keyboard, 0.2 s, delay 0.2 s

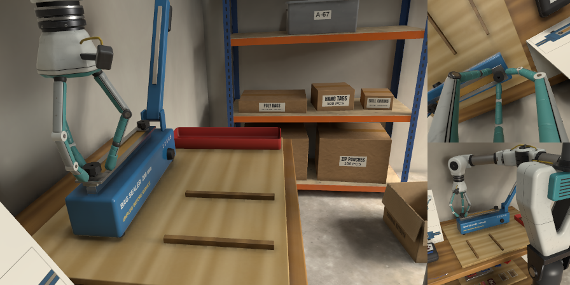R -203 219 483, 0 100 0, -92 0 -38, 38, tips 0 -26 200, 22 13 200, -22 13 200. Base. Camera 349, -2 36 93, 100 6 0

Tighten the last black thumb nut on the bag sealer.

> x5 thumb 0 4 0 index -3 -2 0 middle 3 -2 0
